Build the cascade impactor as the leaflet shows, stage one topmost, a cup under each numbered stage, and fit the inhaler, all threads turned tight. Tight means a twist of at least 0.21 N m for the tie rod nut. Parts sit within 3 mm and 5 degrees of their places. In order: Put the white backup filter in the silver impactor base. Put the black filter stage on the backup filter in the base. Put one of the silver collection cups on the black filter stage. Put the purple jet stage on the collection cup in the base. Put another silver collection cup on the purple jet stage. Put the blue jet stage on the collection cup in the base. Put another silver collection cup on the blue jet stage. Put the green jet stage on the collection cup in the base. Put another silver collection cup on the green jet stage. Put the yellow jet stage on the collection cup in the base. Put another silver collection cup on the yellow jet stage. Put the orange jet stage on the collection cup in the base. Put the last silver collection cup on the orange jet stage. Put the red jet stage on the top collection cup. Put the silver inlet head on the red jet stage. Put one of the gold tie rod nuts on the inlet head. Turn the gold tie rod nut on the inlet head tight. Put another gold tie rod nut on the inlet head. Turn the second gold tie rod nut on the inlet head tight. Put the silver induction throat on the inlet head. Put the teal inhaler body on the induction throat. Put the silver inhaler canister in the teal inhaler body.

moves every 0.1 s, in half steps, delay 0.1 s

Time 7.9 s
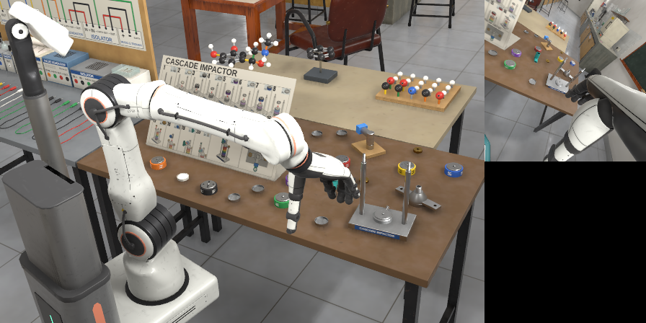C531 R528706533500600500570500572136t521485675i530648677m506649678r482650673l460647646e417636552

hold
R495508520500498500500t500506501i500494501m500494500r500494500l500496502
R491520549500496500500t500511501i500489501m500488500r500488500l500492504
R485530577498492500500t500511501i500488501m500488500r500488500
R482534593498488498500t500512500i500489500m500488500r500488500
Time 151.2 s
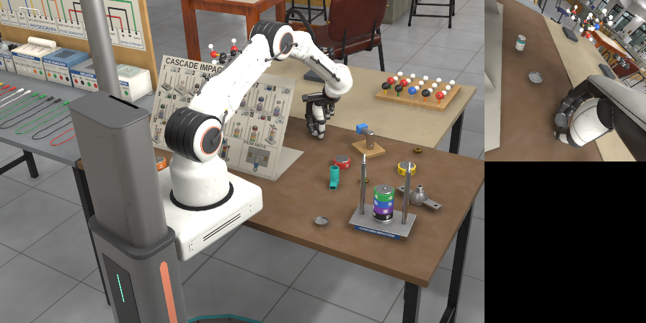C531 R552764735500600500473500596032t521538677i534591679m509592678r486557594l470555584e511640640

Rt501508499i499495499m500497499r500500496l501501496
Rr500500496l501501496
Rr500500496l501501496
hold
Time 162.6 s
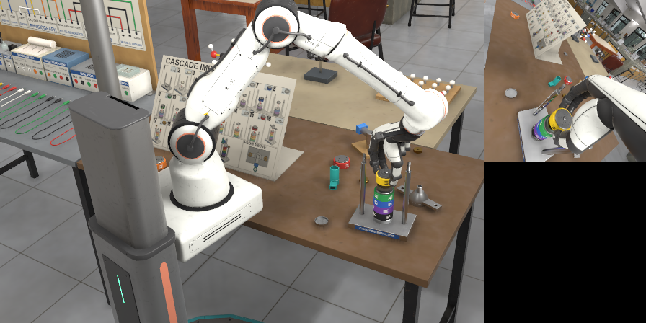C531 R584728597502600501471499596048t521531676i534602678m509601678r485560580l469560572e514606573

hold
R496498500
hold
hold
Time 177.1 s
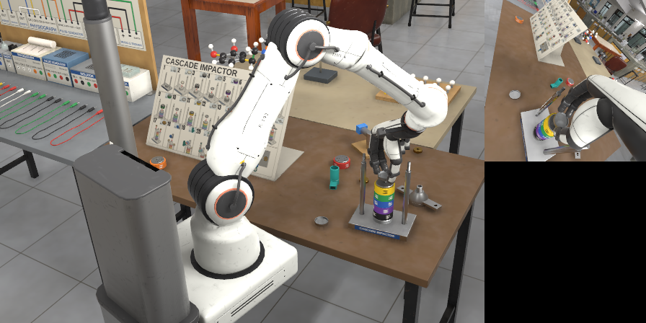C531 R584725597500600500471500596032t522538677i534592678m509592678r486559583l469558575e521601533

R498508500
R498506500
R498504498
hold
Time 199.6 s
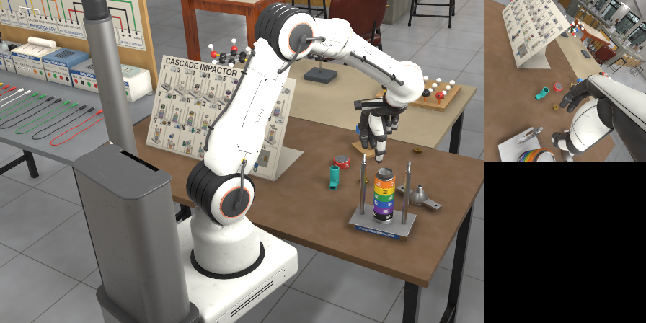C531 R578721626499600498489502599062t521525677i534608679m509608678r486558591l469556584e516601543

R477542599504510498500r500499502
R478544595504508498500r500499502
R477544597504508498500
R479546597504510496500
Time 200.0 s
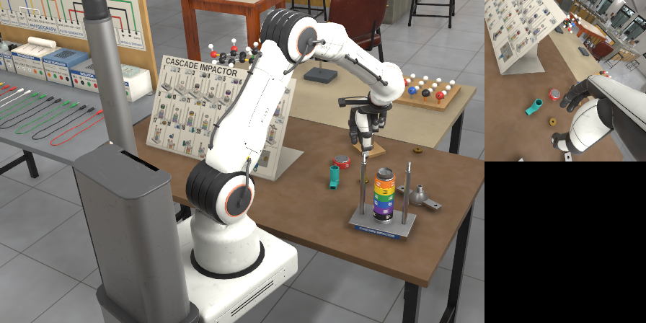C531 R574730645499600498494502600062t521524677i534608679m509608678r486557594l470555584e519609555

R479546599504510496500
R480548595504508498500
R480548593504510498500
R482552591504510498500
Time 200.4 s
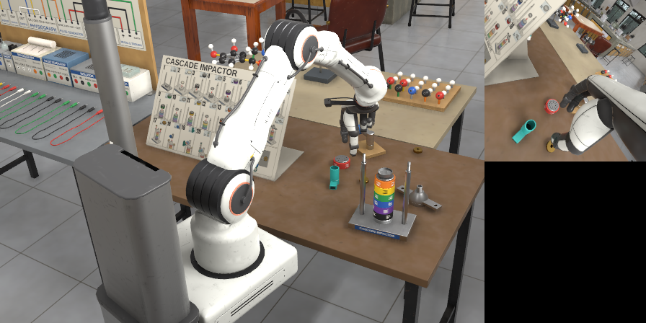C531 R569742669499600498503502600062t521524677i534608679m509608678r486557594l470555584e520621569

R483552577504510496500
R489552551
R494546524504504498500
R502526506
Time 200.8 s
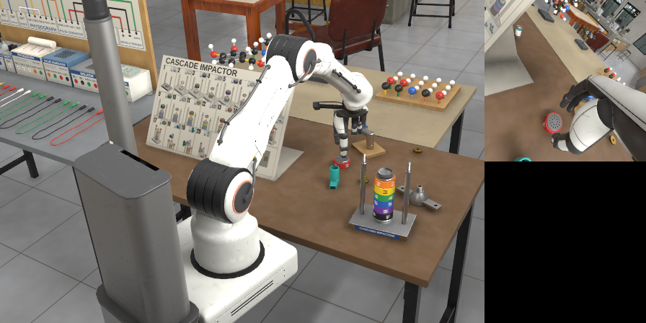C531 R567753681500600499507501600062t522524677i534608679m509608678r486557594l470555584e520631577

hold
hold
hold
hold
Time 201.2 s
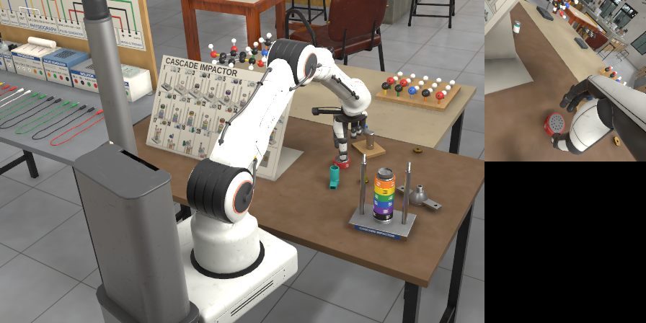C531 R567754682500600500508500600062t522524677i534608679m509608678r486557594l470555584e520632578

hold
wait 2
R500496496
hold
hold
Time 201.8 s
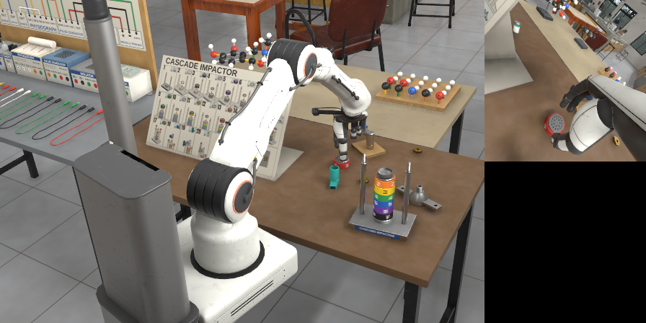C531 R567754681500600500508500600062t522524677i534608679m509608678r486557594l470555584e520631577

hold
R500526498
R500552498t500504500i500496500m500497500
R500552498t500509500i500490500m500491500
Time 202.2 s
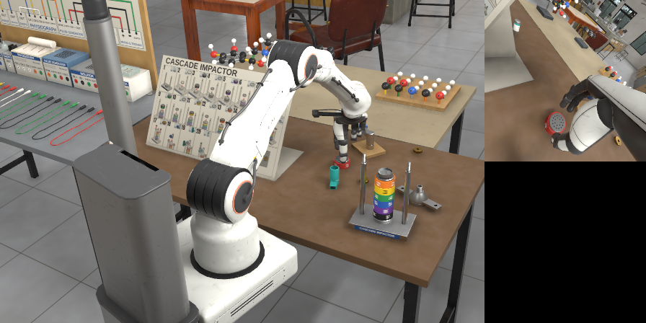C531 R567760681500600499508501600061t522525677i534607679m509608678r486557594l470555584e521635579

R500530500t500513500i500486500m500488500
R500510498t500512500i500492500m500487500
Rt500503499i499498499m500501499
Rt501509497i498496498m500500498r500501497l500500497
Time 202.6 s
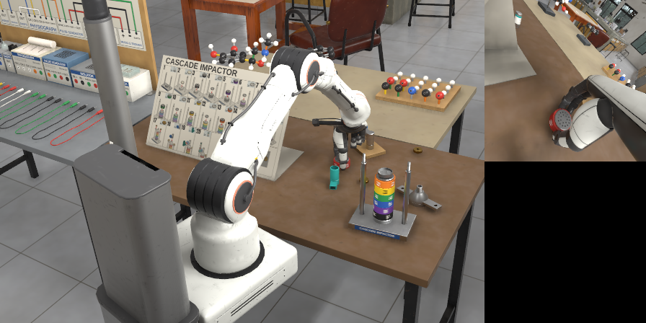C531 R567763682500600500508500600049t521530678i535600679m509600679r486557594l470555584e522637580

Rt501514496i498493498m499497497r500500496l501500496
Rm500495498r500500496l501501496
Rt501514498i499491499m500494499r500500496l501501496
Ri499491498r500500496l501501496
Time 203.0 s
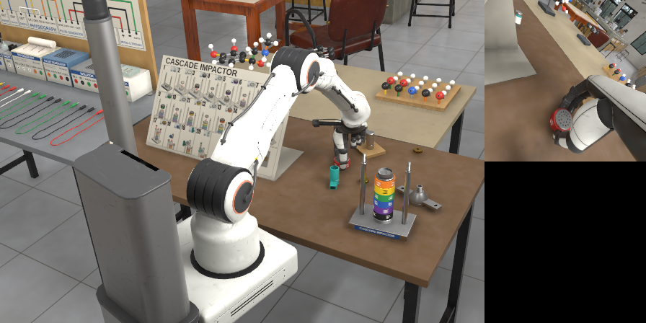C531 R567764682500600500508500600048t521532676i534601678m509601677r486557589l470556580e522637580

Rr500501496
R498496496r500501496l500501497
R500478496r500501496l500501497
R501456490
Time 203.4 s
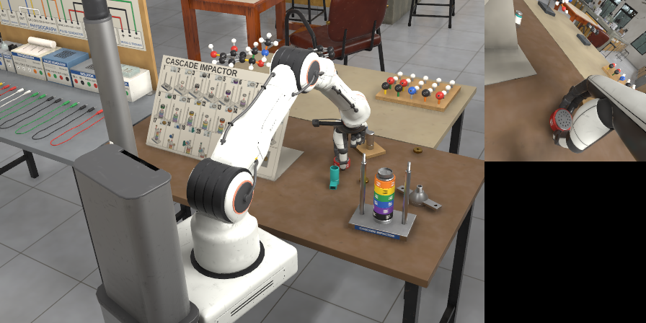C531 R567763681500600500508500600048t521531677i534600678m509600678r486558584l470558576e522636580

R506440470500496500500r500501496l500501497
R512436447500492500500
R517436429500492500500
R517438419500492502500t502514497r499502499l500501499
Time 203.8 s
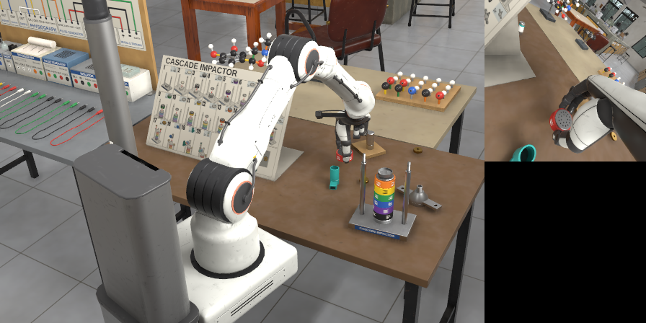C531 R569750672501600501504499600048t521531677i534600678m509600678r486559581l469559573e521624572

R518442413498492502500
R518446411498492502500
R518446411498490502500
R520446411498490502500
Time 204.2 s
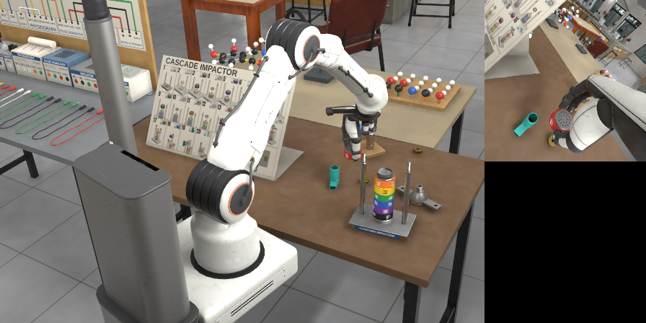C531 R573736651501600502496499600048t522531676i534600678m509600678r486560580l469559572e520612559

R520446409496492502500
R518446407496492502500
R518448409496492502500
R518448409498492502500
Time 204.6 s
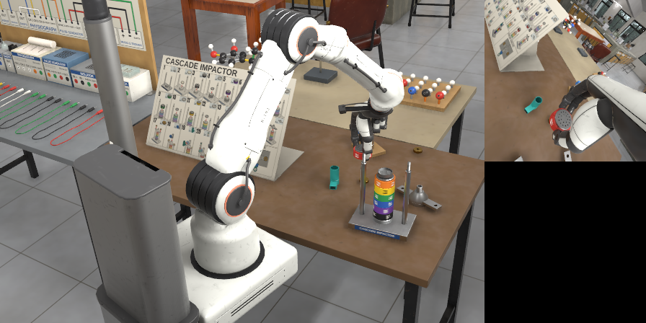C531 R577726634501600501492499600048t522531676i534600678m509600678r486560580l469559572e518604547

R518450407498492504500
R520452405496492504500
R520458405496490502500
R519464403496490502500
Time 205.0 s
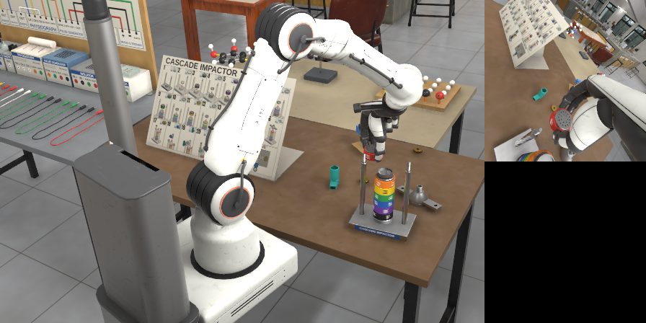C531 R582715611501600501484499599048t522531676i534600678m509600678r486560580l469559572e515598536

R516482411496490502500
R513500421498492502500
R508520446498494502500
R504528472
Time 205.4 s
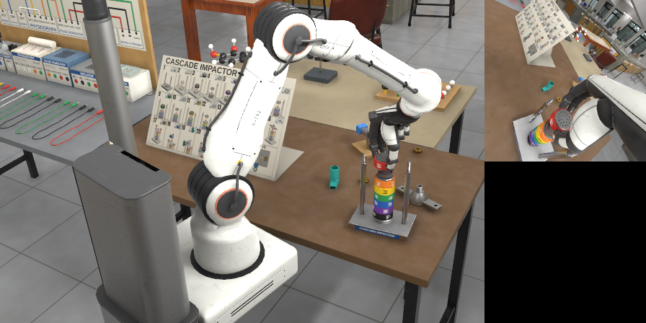C531 R584716597501600501480499598048t522531676i534600678m509600678r486560580l469559572e515597531

R501520492
R500508498
hold
hold
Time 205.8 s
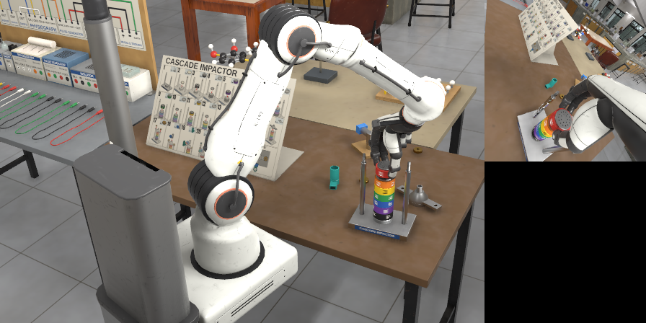C531 R584719596500600500479500598048t522531676i534600678m509600678r486560580l469559572e517598531

hold
hold
R496498498
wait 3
R498502500500498500500
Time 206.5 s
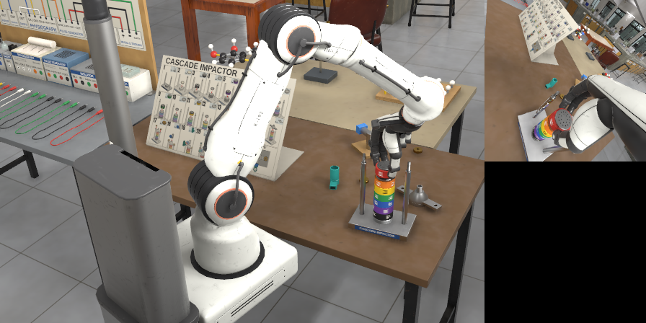C531 R584719596500600500479500598048t522531676i534600678m509600678r486560580l469559572e517598531

R498508502
R498510500
R498508498
R498506498
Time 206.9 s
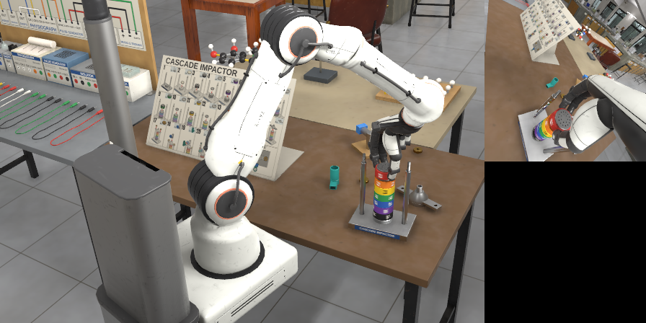C531 R584721597500600500478500598048t522531676i534600678m509600678r486560580l469559572e518599532

R498506498
hold
hold
Rt500514497r500501499
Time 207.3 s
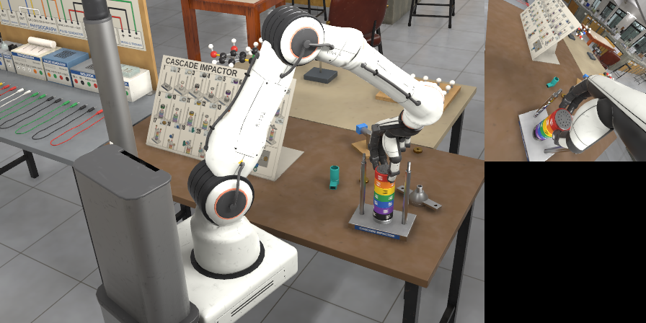C531 R584722597500600500478500598048t522531676i534600678m509600678r486560580l469559572e518599532

hold
Rt500510498i499494499m500496499
R498496500t501503500i500498500m500499500
Rt501500500i500501500m500501500r500499500
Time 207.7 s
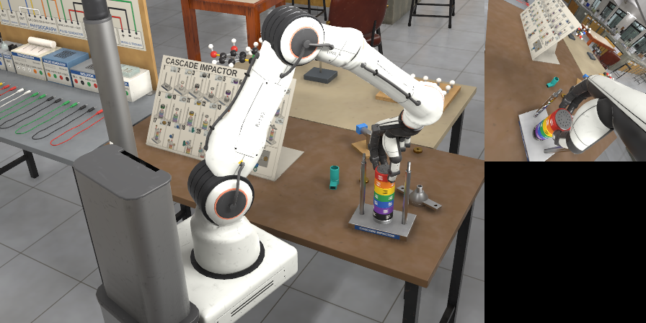C531 R584722597500600500478500598048t521531676i534601678m509601678r486561579l469559572e518599532

R498494498t501499500i500501500m500501500
R500490498t500499500i500502500m500502500
R500468498t500498500i500502500m500502500
R498446500t500496500i500504500m500504500
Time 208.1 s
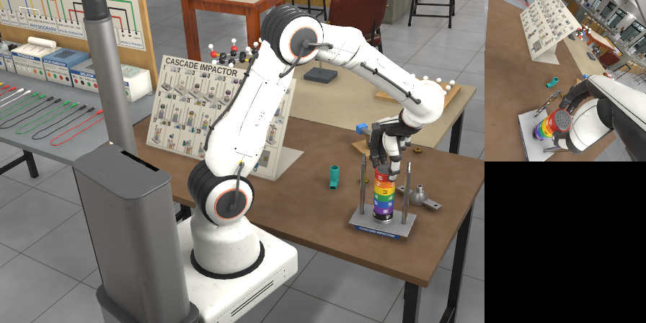C531 R584719597500600500478500598053t522529677i534603678m509603678r486560580l469559572e517598531

R500438502500506500500t500497500r500499502l500499502
R504450504498512500500t500499500r500496504l501498505
R513470511498522500500t500498500i499503500m500503500r500498508l501496506
R521488519500530498500m500503500l501498507
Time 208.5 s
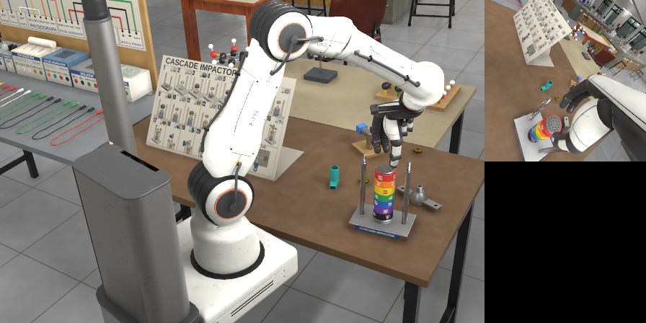C531 R586709598500600499488501599059t522526677i534607678m509606678r486557584l469557576e511595530

R528500524500534496500r500500505
R534504528500536496500r500500503l500500504
R538508531498536496500r500500503
R542514531498536496500r500500503l501500503
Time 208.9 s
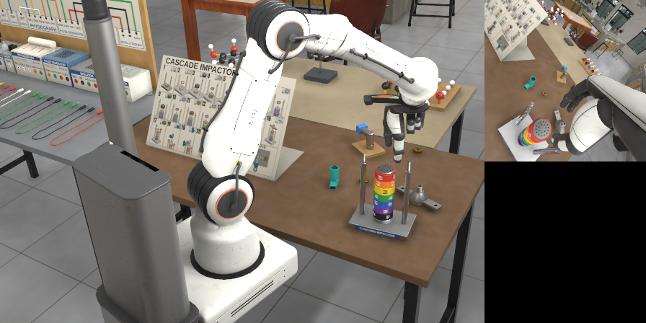C531 R593710604501600498515502599063t522525677i533608678m509609678r486557590l469556582e511595532

R542520531498536494500r500500503
R540526529498536494500r500500503l501500502
R536532526500536494500
R536538526498536494500
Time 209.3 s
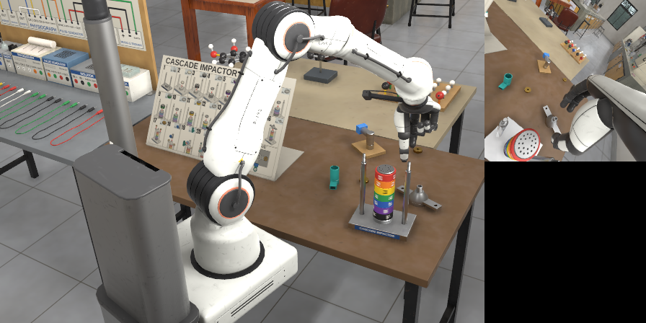C531 R602715611502600496541503591063t522524677i533608678m509609678r486557593l470556585e515598536

R532544526498536494500
R528546526498536494500
R525542522498532494500
R521536519498526494500
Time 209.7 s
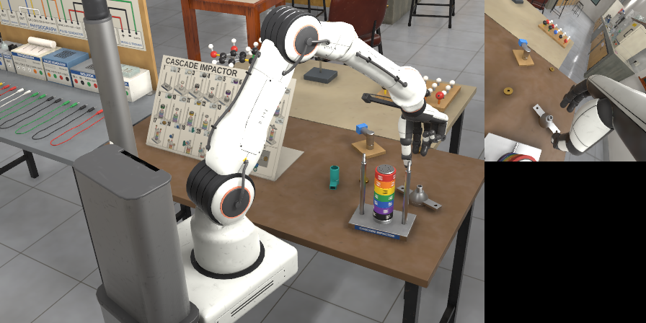C531 R609725616502600493564504577063t522524677i533608678m509609678r486557594l470556585e519603543

R515534517498524496500
R513534513498524496500
R515534513498522496500
R513536511498522498500
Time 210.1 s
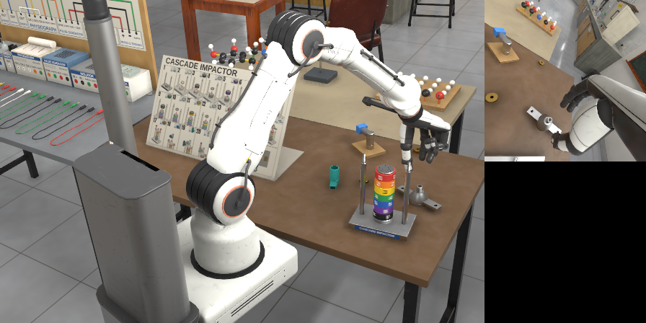C531 R613732620502600492576504565063t522524677i533608678m509609678r486557594l470556585e522607548

R511540511496524498500
R511542511496526496500
R509544509498524496500
R506550504498516498500
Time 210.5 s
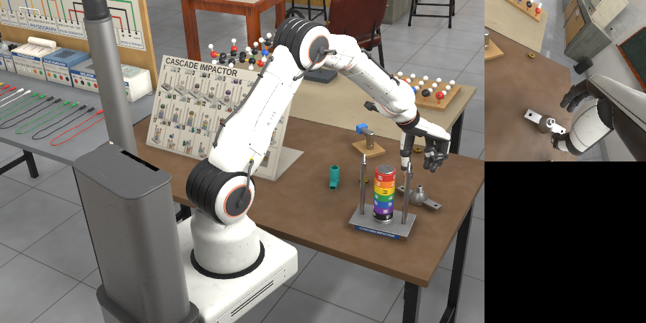C531 R615742622501599490587504549063t522524677i533608678m509609678r486557594l470556585e525613555

R502544500498508498500
R502524498
R500504498
hold
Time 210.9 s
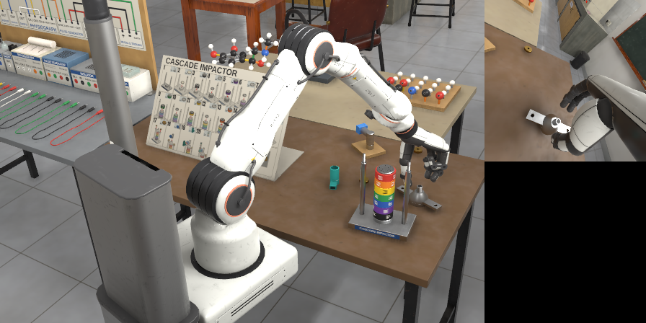C531 R616748622501599489589504546063t522524677i533608678m509609678r486557594l470556585e527617557

hold
R500526498500502500500
R500552496
R498564496
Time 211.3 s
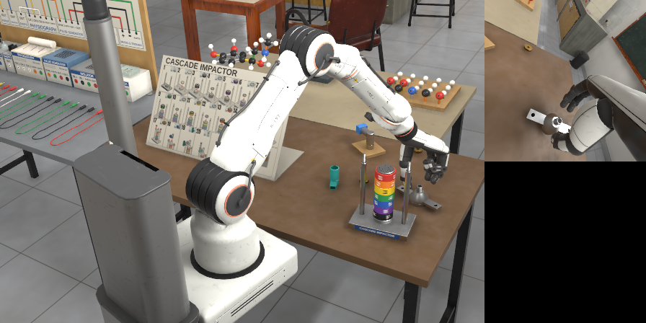C531 R616754622500599489589505545063t522524677i533608678m509609678r486557594l470556585e529620559

R500554498t500503500i500496500m500497500
R500538498t500508500i500491500m500491500
R500522498t500512500i500487500m500488500
R500510500t500511500i500487500m500488500
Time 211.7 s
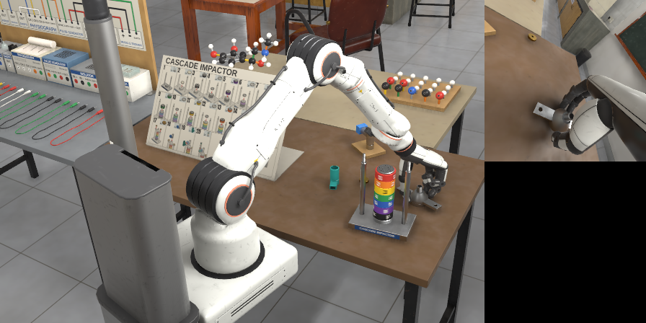C531 R616763622501599489589504545049t521530677i534601679m509601679r486557594l470556585e532625562

Rt500501499i500498499m500499499
Rt501510498i499496498m500498498r500500497l500500498
Rt502518496i499494497m500495497r500500496l501500496
Rt502520496i499491498m500493498r500500496
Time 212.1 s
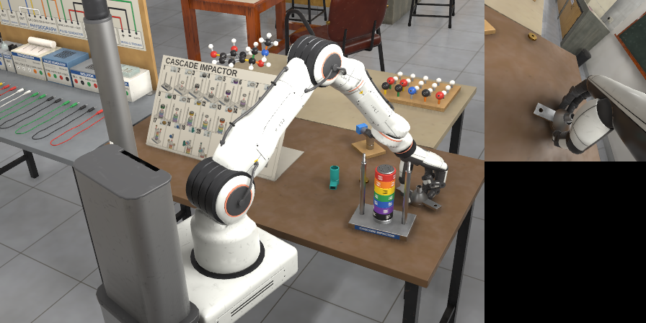C531 R616764622501599489589504545049t521530676i534600678m509600678r486557591l470556583e532625562

Rt502520496i499490498m500492498r500500496l501501496
Rr500500496l501501496
Rr500500496
R498496498r500501496l500501497
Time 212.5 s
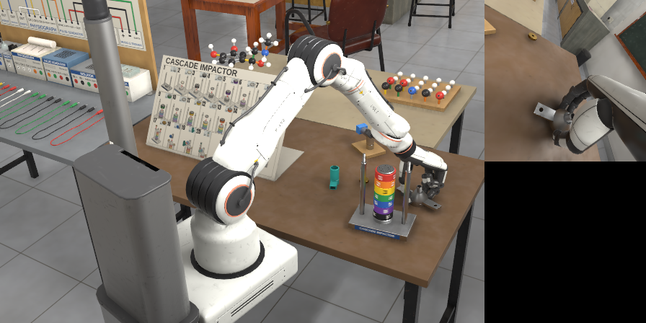C531 R616764622501599489589504545048t521531676i534600678m509600678r486557586l471557578e532625562

R498478498r500501496l500500497
R498452496500498500500
R494422494500494500500r499501497l500501497
R487406487500488500500
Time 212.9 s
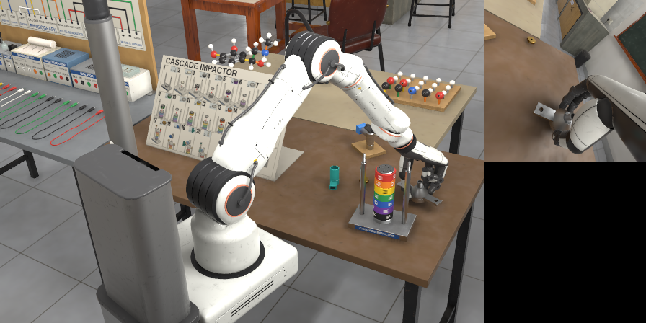C531 R616755622501599489588504547048t521531676i534600678m509600678r486558582l470557575e529619559

R479400481500486500500
R474400474500484500500r500502498l500501498
R470402472500482502500
R466404470498482502500
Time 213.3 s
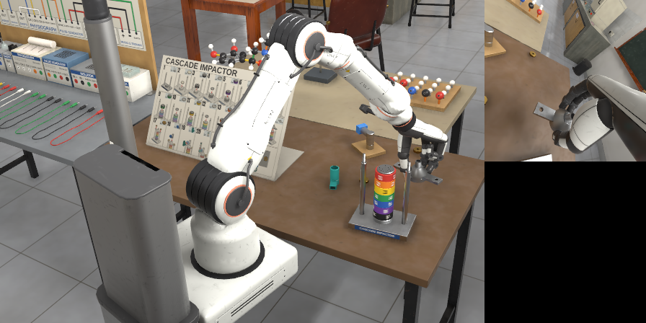C531 R610731616504599490581503558048t521531676i534600678m509600678r486560580l469559572e519606549

R462408467498484502500r499502499
R456410465500484504500
R450418463500484504500
R441424458500482504500
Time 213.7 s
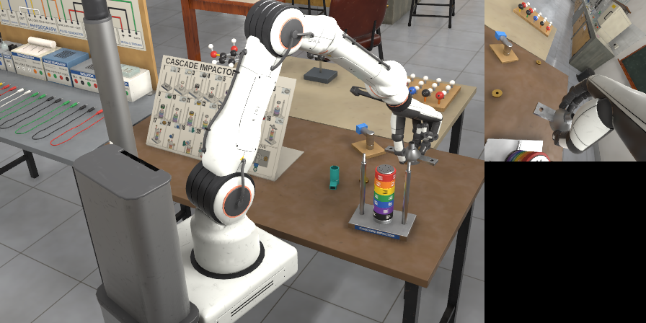C531 R602715610505599490574503567048t521531676i534600678m509600678r485561579l469559572e507595537

R431434453500482504500
R431446453498482502500
R441466460498484502500
R452488467500486504500
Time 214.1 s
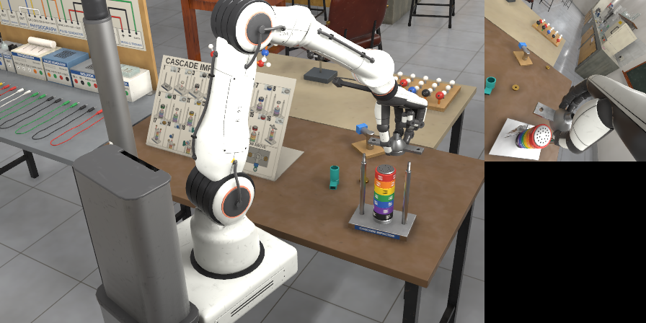C531 R588703600508599490565502576048t521531676i534600678m509600678r485561579l469559572e492588525

R470514476500490504500
R485528487498496504500
R494522494
hold
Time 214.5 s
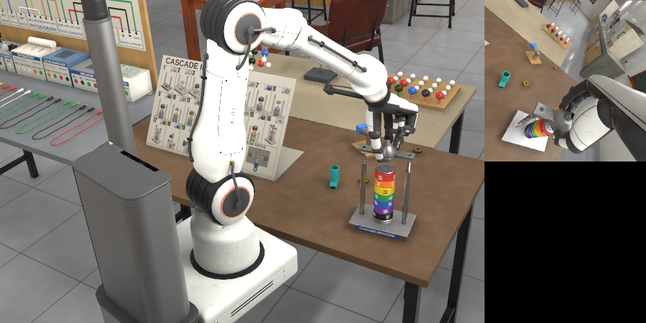C531 R584707597506599490561504579048t521531676i534600678m509600678r485561579l469559572e491588524

hold
hold
R500504498
R500510498
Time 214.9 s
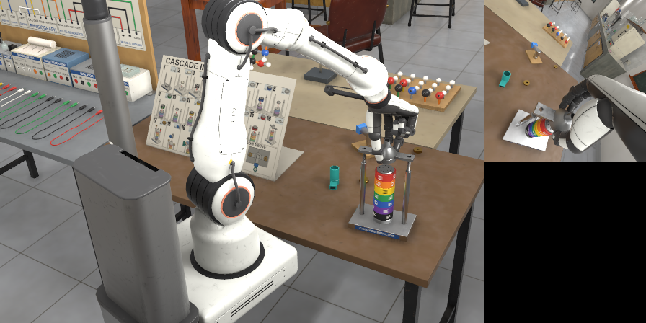C531 R584708597506599490562505579048t521531676i534600678m509600678r485561579l469559572e491588524

R500514498t503519496
R500512498502500500500
R498516498
R498518498
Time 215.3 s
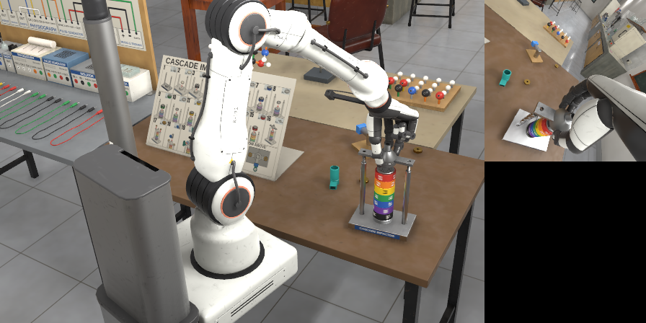C531 R584711597505599491561504579048t522531676i534600678m509600678r485561579l469559572e493589525

R498518498
R498516498
R500512498
R500508500
